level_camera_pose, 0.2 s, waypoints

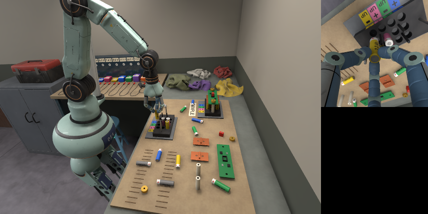R -64 452 765, 1 100 1, 95 -1 30, 13, tips 0 -14 146, 13 7 146, -13 7 146. Base. Camera 1455, -5 50 87, 100 9 0
R484613441501600501595499530013t500500500i500500500m500500500 B500500500

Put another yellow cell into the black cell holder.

R484617441501600500595499531000t500509496i489494494m511493494
